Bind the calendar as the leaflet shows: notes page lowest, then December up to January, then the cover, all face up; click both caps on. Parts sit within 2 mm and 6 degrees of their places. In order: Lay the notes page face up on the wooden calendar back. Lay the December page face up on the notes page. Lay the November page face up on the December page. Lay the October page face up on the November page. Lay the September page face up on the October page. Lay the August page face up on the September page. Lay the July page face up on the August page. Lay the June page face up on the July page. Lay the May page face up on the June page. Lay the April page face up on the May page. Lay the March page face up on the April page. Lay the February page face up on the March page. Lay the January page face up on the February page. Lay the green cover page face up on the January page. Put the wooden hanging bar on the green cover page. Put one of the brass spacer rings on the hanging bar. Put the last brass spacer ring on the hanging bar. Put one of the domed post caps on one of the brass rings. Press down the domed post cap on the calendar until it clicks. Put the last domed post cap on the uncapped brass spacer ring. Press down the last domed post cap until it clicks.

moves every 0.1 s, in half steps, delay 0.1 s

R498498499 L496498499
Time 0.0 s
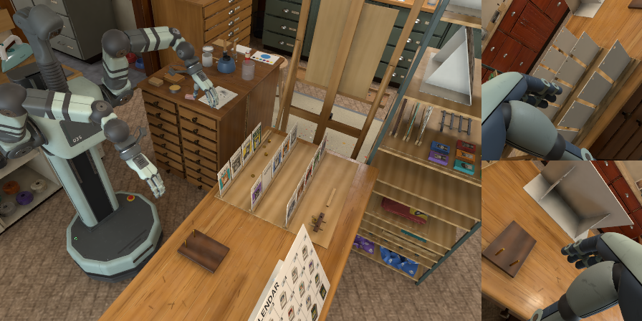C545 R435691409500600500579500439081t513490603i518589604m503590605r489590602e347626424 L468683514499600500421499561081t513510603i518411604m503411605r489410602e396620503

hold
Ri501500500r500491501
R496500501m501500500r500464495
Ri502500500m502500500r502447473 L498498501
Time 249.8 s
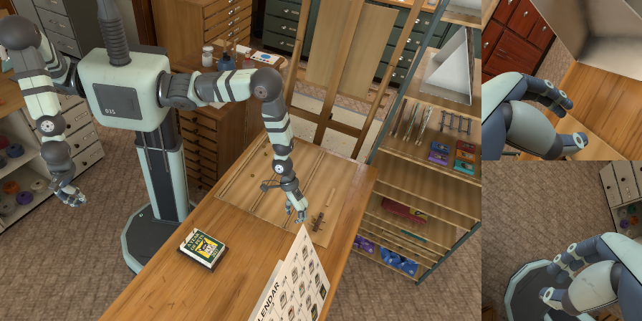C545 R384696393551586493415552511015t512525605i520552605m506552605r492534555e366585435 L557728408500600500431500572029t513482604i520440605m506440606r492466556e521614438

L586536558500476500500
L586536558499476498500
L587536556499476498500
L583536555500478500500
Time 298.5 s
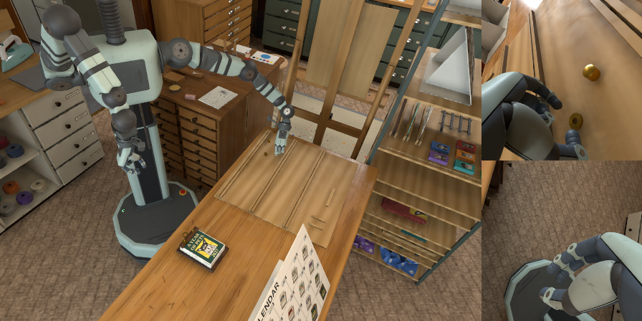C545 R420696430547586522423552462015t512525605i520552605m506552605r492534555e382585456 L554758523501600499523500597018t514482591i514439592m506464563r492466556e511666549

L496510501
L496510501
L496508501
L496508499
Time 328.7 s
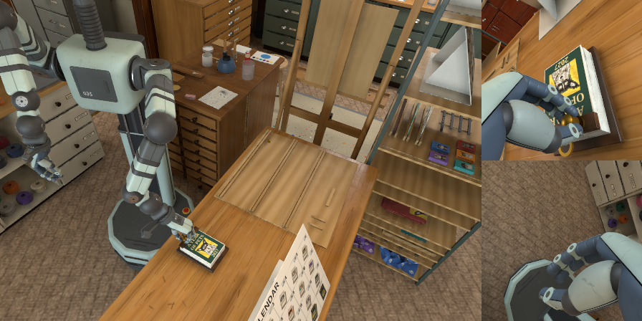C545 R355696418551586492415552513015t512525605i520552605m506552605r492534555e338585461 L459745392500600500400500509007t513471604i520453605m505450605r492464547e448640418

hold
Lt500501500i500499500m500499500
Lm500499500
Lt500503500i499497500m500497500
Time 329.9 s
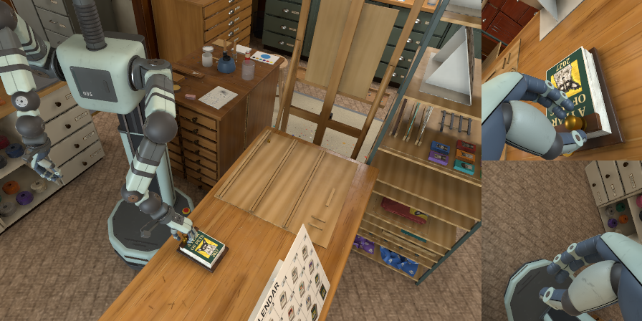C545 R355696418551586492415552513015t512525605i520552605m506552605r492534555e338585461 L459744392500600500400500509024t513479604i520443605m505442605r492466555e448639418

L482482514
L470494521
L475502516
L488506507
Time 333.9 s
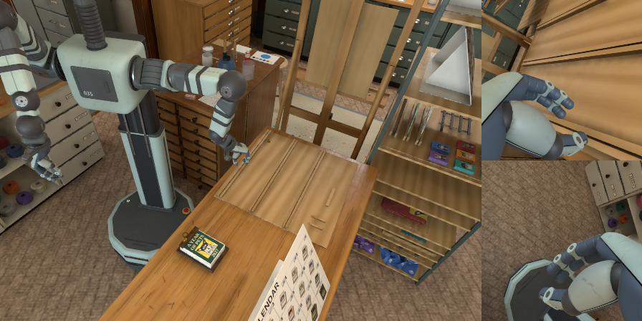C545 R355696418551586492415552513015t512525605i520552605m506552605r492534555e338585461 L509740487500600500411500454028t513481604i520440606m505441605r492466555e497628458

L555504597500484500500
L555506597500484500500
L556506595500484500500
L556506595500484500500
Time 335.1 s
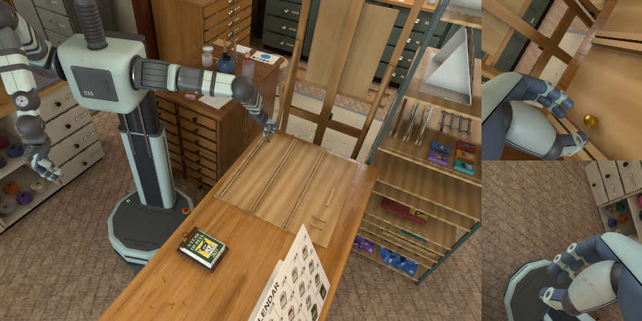C545 R355696418551586492415552513015t512525605i520552605m506552605r492534555e338585460 L543747544500600500431500428028t513481604i520440606m505441605r492466555e505647484

L498518499
hold
hold
hold
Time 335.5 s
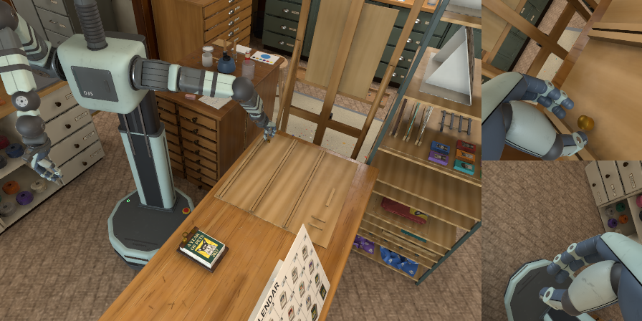C545 R355696418551586492415552513015t512525605i520552605m506552605r492534555e338585460 L544752544500600500431499427028t513481604i520440606m505441605r492466555e505650487

L499500502
L500502500
L503506497
L503508497
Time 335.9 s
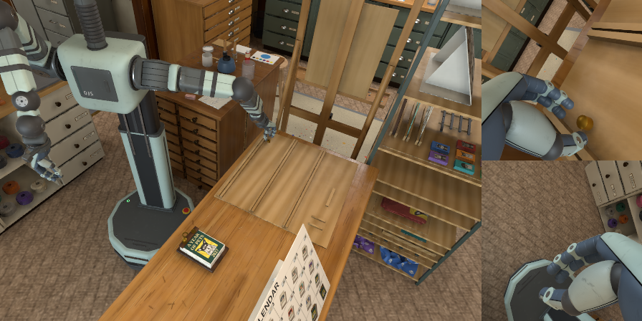C545 R355696418551586492415552513015t512525605i520552605m506552605r492534555e338585460 L544752544500600500431500427028t513481604i520440606m505441605r492466555e505650488

L501510498501500498500
L498510501
L498510501
L499510502
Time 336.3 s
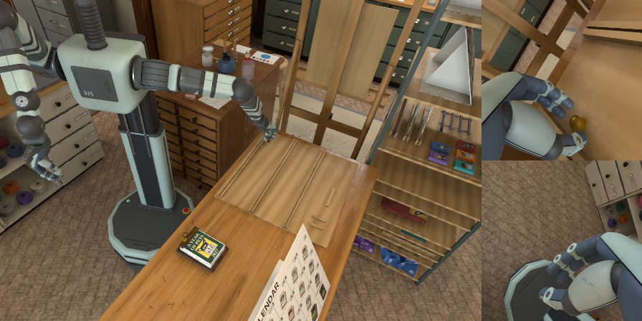C545 R355696418551586492415552513015t512525605i520552605m506552605r492534555e338585460 L544755544500600500431500427028t513481604i520440606m505441605r492466555e505651488

L499510502
L498510501
L498510501
L499510502
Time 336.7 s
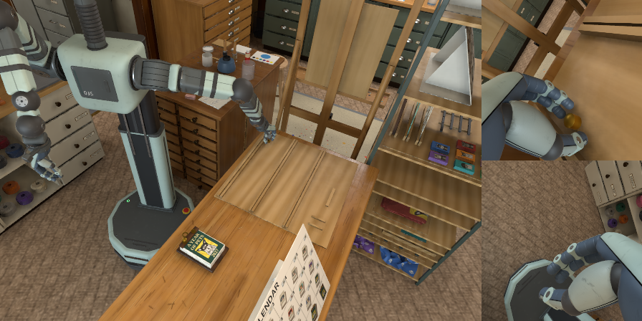C545 R355696418551586492415552513015t512525605i520552605m506552605r492534555e338585460 L544757544500600500431500427028t513481604i520440606m505441605r492466555e505653490

L498498501
Li500499500
hold
hold
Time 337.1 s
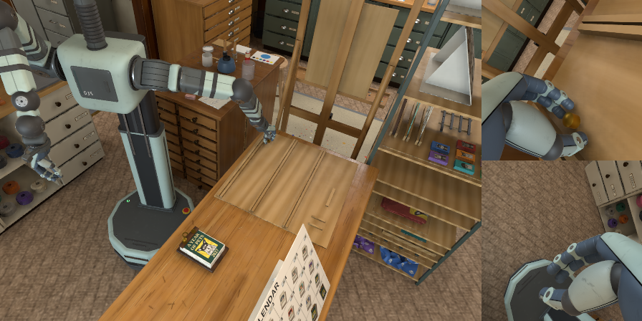C545 R355696418551586492415552513015t512525605i520552605m506552605r492534555e338585460 L544757544500600500431500427028t513481604i520441606m505441605r492466555e504653490

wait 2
Lt500501500i500501500
Lt500497500i500504500m500503500
Lt500496500i500505500m500504500
Li500505500m500504500
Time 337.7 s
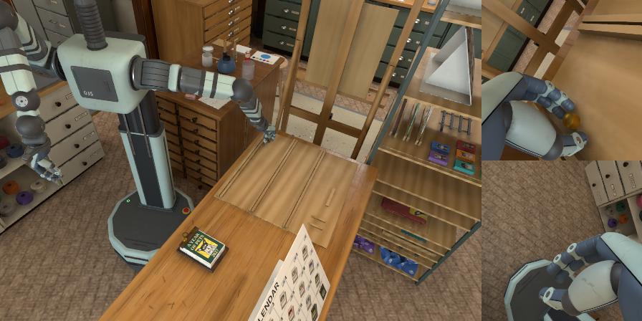C545 R355696418551586492415552513015t512525605i520552605m506552605r492534555e338585460 L544757544500600500431500427025t513480604i520443605m505443605r492466555e504653490

Lt500497500i500505500m500504500
Lt500497500i500505500m500504500
Lt500497500i500506500m500504500
Lt500497500m500504500
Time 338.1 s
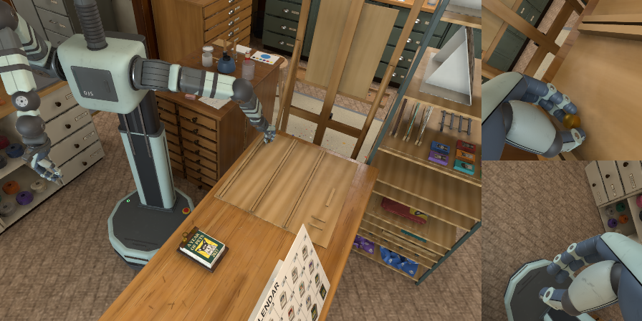C545 R355696418551586492415552513015t512525605i520552605m506552605r492534555e338585460 L544757544500600500431500427015t513476604i520449606m505448605r492466555e504653490

L499500502t500497500m500504500
Lt500499500
Lt500496499i499503499m500501499
Lt501490497i499506498m500503498r500500498
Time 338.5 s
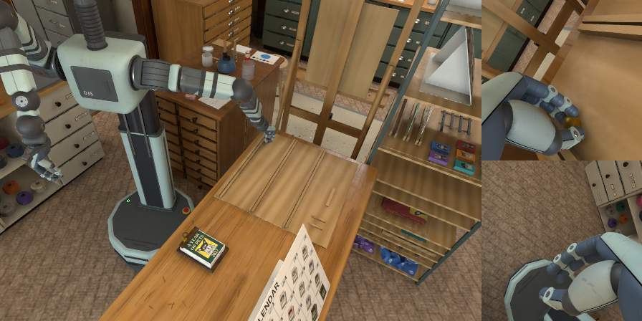C545 R355696418551586492415552513015t512525605i520552605m506552605r492534555e338585460 L544757544500600500431500427011t513475604i520452606m505451605r492466555e504653490

Lt501486495i498507497m500505497
Lt501487496r500500498
Lt500492498i499505498m500504498r500500498
Lr500500498
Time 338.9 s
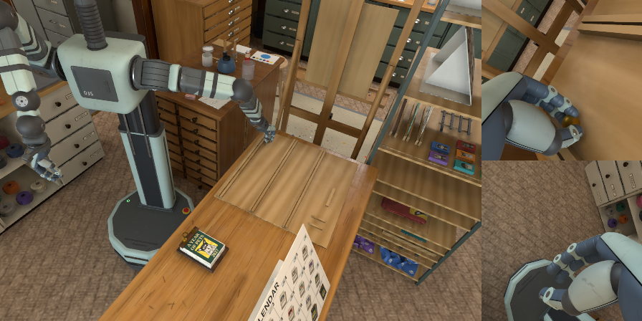C545 R355696418551586492415552513015t512525605i520552605m506552605r492534555e338585460 L544758544500600500431500427008t513473604i520453605m505451605r492466553e504653490

Li499505499r500500498
Lt501492498m500504499r500500498
L499494502
L497488503r500500498
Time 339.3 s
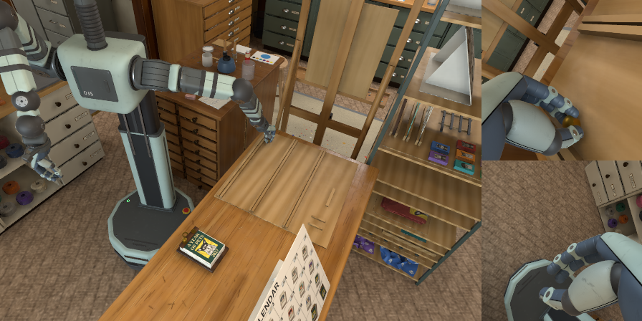C545 R355696418551586492415552513015t512525605i520552605m506552605r492534555e338585460 L544757544500600500431500427009t512473604i520454605m505451605r492466551e504653490

L497478503
L499468502r500499498
L497460495
L489456487500502500500
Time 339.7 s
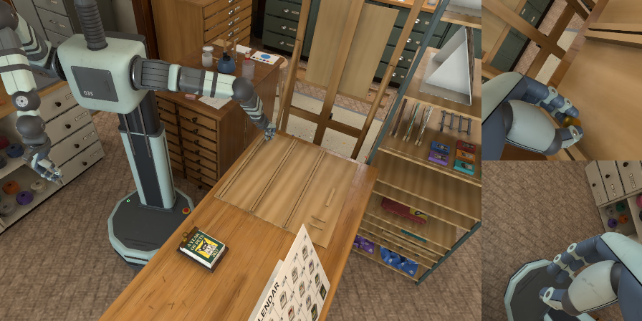C545 R355696418551586492415552513015t512525605i520552605m506552605r492534555e338585460 L544752544500600500431500427009t513473604i520454606m506451605r492465549e505651488

L477462461500506500500i499504498r500499499
L460476432500510500500
L450488413500512500500
L446490405499512502500
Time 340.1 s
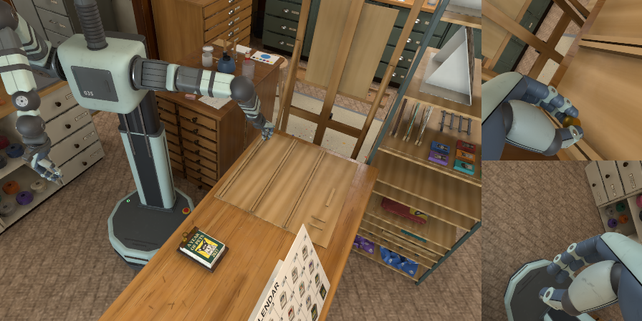C545 R355696418551586492415552513015t512525605i520552605m506552605r492534555e338585460 L538746533501600500428501431009t513473604i520454605m506451605r492464547e504644478

L448490408499512502500
L448492408500514500500
L447492410500514500500
L448492408500512500500e485466469
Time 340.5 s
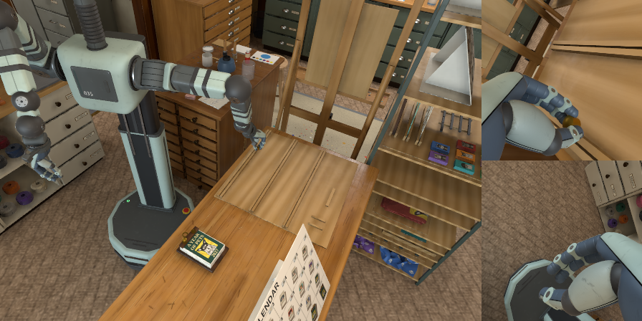C545 R355696418551586492415552513015t512525605i520552605m506552605r492534555e338585460 L527744512500600500421500438009t513473604i520454605m506451605r492464547e501636466

L448492408500512500500e487472478
L448492408498514499500e489478480
L448490408500514500500e490484483
L448492408500512500500
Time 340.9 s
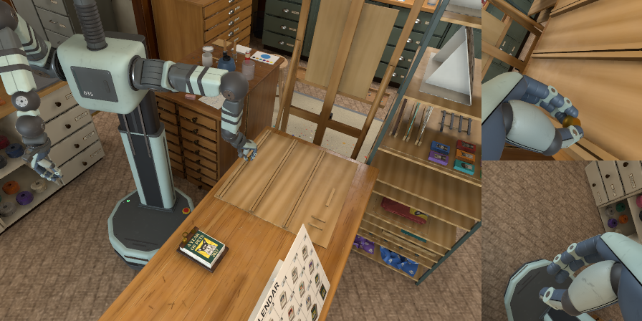C545 R355696418551586492415552513015t512525605i520552605m506552605r492534555e338585461 L517743492500600500416500446009t513473604i520454605m506451605r492464547e498630460

L447492410500512500500
L447492410500514500500
L448490408500514500500
L447490410500512500500
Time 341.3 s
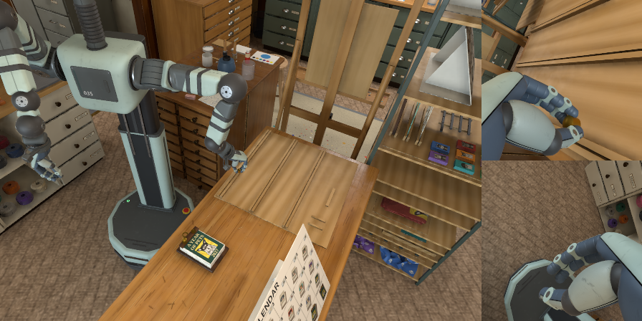C545 R355696418551586492415552513015t512525605i520552605m506552605r492534555e338585460 L506741472500600500411500455009t513473604i520454605m506451605r492464547e497630458

L448490408500512500500t502491498m499505498
L448490406500514500500
L446492405498514499500
L444492407498514499500
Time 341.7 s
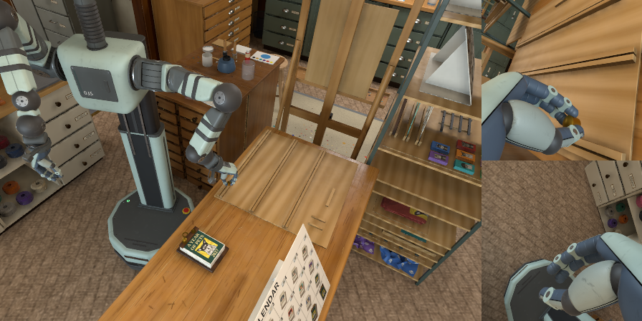C545 R355696418551586492415552513015t512525605i520552605m506552605r492534555e338585461 L495739452500600501407500464008t513473604i520453605m505451605r492464547e493634450

L444492407499514502500
L446490407499512502500
L448490408499512502500
L448490408500514500500
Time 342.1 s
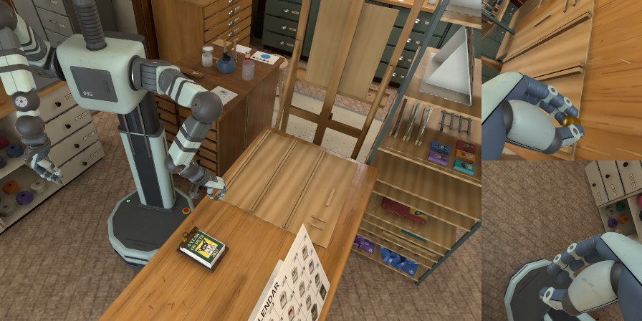C545 R355696418551586492415552513015t512525605i520552605m506552605r492534555e338585461 L484738432500600500404500472008t514473604i520453605m505451605r492464547e479632434

L446490407500514500500e438500459
L446488407498514499500e443500466
L453496418498512499500
L462510432500510500500
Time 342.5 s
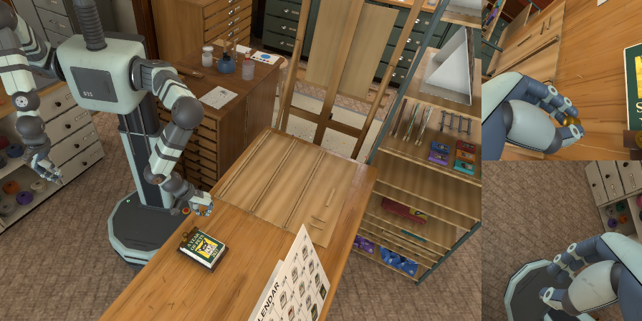C545 R355696418551586492415552513015t512525605i520552605m506552605r492534555e338585461 L473736411500600500402500482008t514473604i520453605m505451605r492464547e467631425

L476520459500506500500t500491497
L488522482t500489496m500505497
L497516497t499492497i500504499m500504498
hold
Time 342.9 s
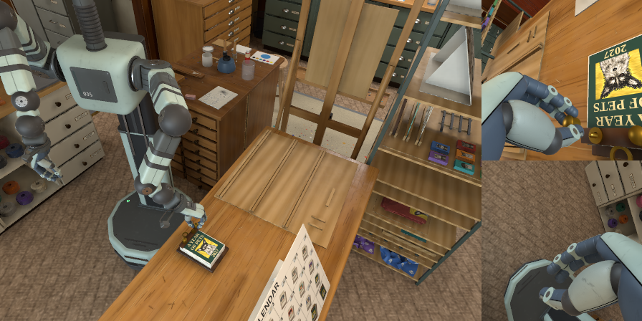C545 R355696418551586492415552513015t512525605i520552605m506552605r492534555e338585461 L469741404500600501401500486008t513473604i520453605m505451605r492464547e458635421

hold
Lt500492498
hold
hold
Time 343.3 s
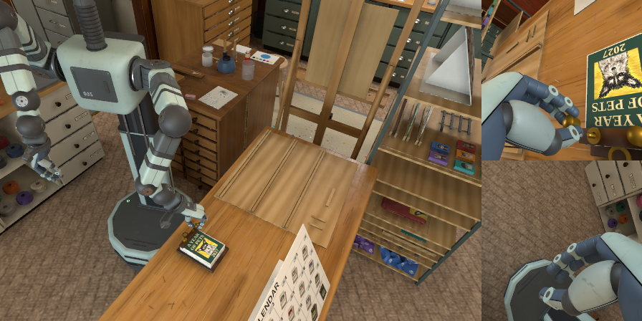C545 R355696418551586492415552513015t512525605i520552605m506552605r492534555e338585461 L469741404500600500401500486008t512473604i521454605m505451605r492464547e458635421

L486504498499500498500t501491498m500505498
L474510495500500494500t501490497i498504499m500506498
L478508498t501489497i498505499
L490504499m500507497
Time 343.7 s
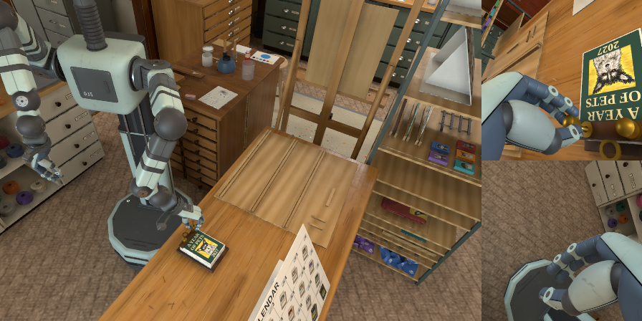C545 R355696418551586492415552513015t512525605i520552605m506552605r492534555e338585461 L466743403502600500401502486008t513473604i520453606m505451605r492464547e455637420

L499502502i499506498
L501502502
L499506502
L498510501t502488496
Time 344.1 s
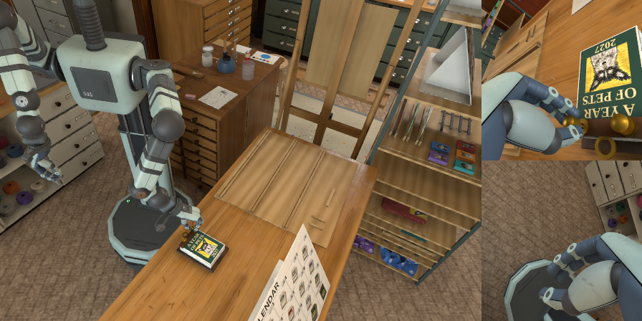C545 R355696418551586492415552513015t512525605i520552605m506552605r492534555e338585461 L466744403503600500401503486008t512473604i521454606m505451605r492464547e453638419

L497508503
Lt502487496
hold
Li498506497m500508496
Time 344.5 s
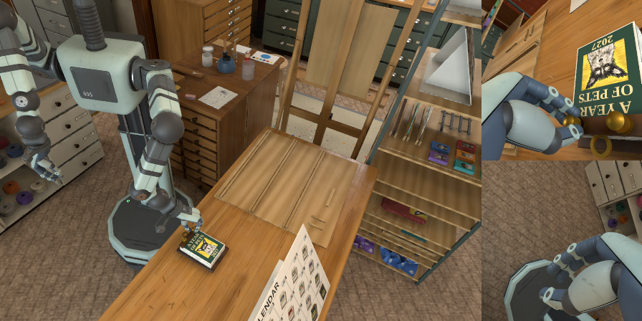C545 R355696418551586492415552513015t512525605i520552605m506552605r492534555e338585461 L466745403503600500401503486007t513472604i521454606m505451605r492464547e453640419

Lt501491497i498505498m500506497
Lt500497499i500502499m500502499
Lt499500500i501500500m500499500
Lt500501500i500499500
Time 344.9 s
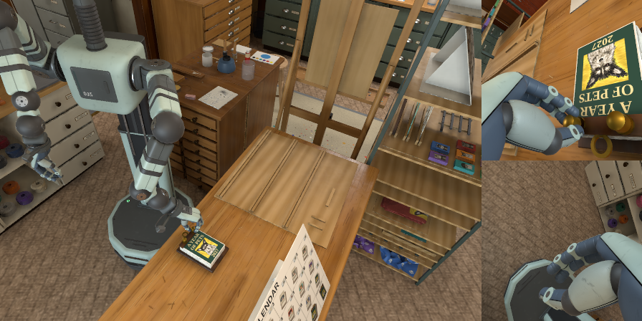C545 R355696418551586492415552513015t512525605i520552605m506552605r492534555e338585461 L466745403503600500401503486009t513473604i521453606m505451605r492464547e453640419

Lm500499500
Lt500501500i499499500
Lt500502500i500497500m500497500
Lt500507500i500491500m500493500r500501502
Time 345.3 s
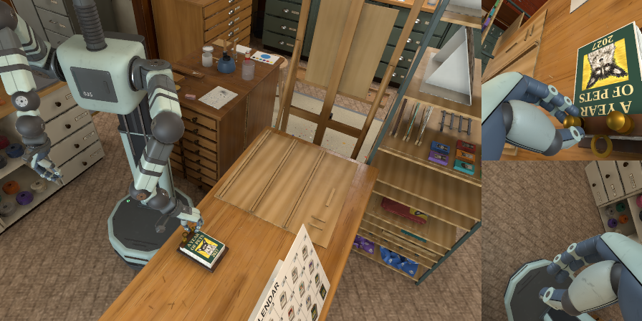C545 R355696418551586492415552513015t512525605i520552605m506552605r492534555e338585461 L466745403503600500401503486012t513475604i521452606m505449605r492464547e453640419

Li500490500r500501504
Lt500504500r500501504
Lt499500500i499497500r500501505
Lt500498500r500501504
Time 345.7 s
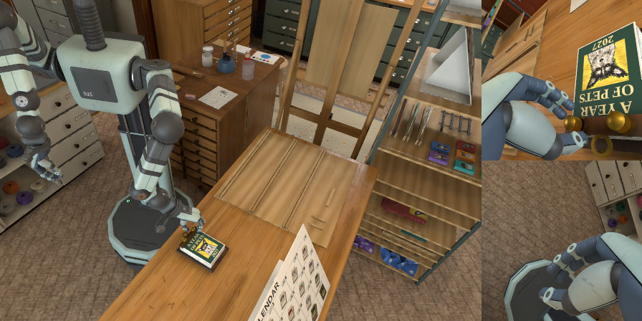C545 R355696418551586492415552513015t512525605i520552605m506552605r492534555e338585461 L466745403503600500401503486026t513481604i521442606m505442605r492465551e453640419

L499496502
L499490502t500499500r500500502
L499484502i500501500
L499478502499500502500
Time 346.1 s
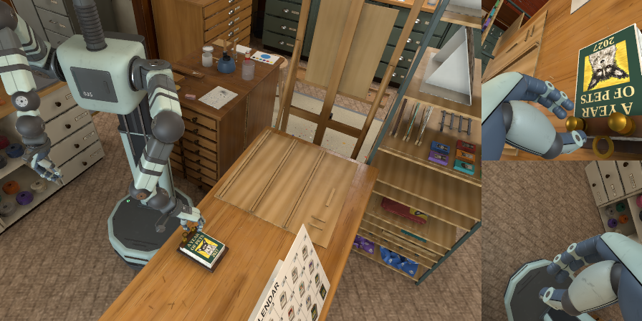C545 R355696418551586492415552513015t512525605i520552605m506552605r492534555e338585461 L466744403503600500401503486025t513479604i520442606m505442605r492466555e453639419

L497476503498500506500
L481484509
L465496516
L470504513
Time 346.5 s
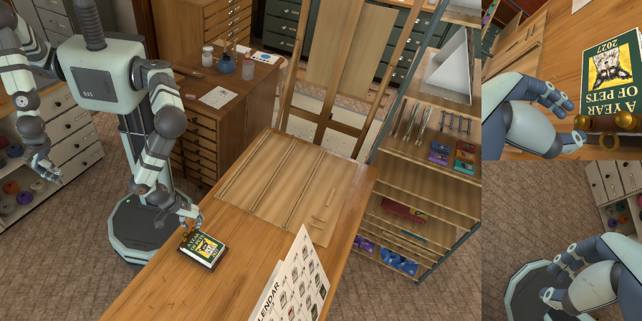C545 R355696418551586492415552513015t512525605i520552605m506552605r492534555e338585461 L463741404500600500401500486024t512479604i520442606m505442605r492466556e455635420

L486506507
L498508501
L499508502
L499510502
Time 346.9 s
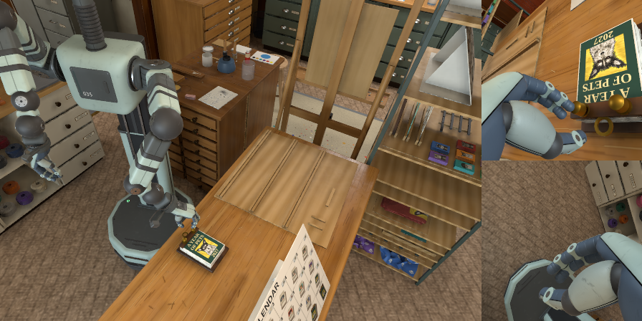C545 R354696418551586492415552513015t512525605i520552605m506552605r492534555e338585461 L461742404500600500401500486024t512479604i519444605m505442605r492466556e452637419

L499514502
L498514501i501498500
L498516501i501497500
L498516501
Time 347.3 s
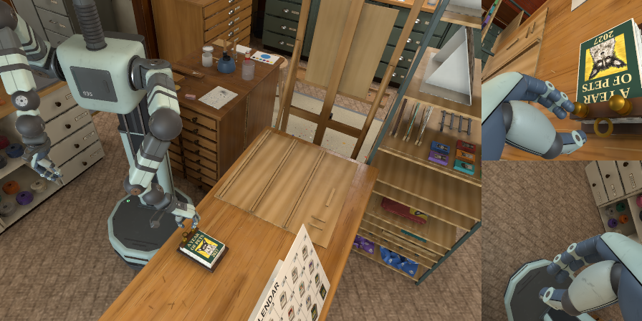C545 R354696418551585492416552513015t512525605i520552605m506552605r492534555e338585461 L461743404501600499401501486023t512479604i520444605m505442605r492466556e452638419

Li501496501
hold
Li501496502
L498512501t500502500i501494502m500499500
L498506501i501493503
L498496501t500501500i501493503m500499500
L499486502i501493502
